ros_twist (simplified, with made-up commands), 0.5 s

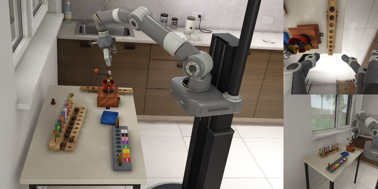R 333 -624 217, -22 11 -97, -33 -94 -3, 67, tips 0 -46 176, 30 122 159, 0 44 178, -30 125 157. Base. Camera 887 1380 1059, -33 -83 -45, -94 33 9

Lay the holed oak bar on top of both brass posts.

twist: {linear: {x: 0.008, y: -0.029, z: -0.221}, angular: {x: 0.00, y: -0.01, z: 0.03}}
gripper: {position: 0.068}
thumb: {thumb_x: 0.000, thumb_y: 0.000, thumb_z: 0.000}
index: {index_x: 0.000, index_y: 0.000, index_z: 0.000}
middle: {middle_x: 0.000, middle_y: 0.000, middle_z: 0.000}
ring: {ring_x: 0.000, ring_y: 0.000, ring_z: 0.000}
cmd_vel: {linear: {x: 0.000, y: 0.000}, angular: {z: 0.000}}
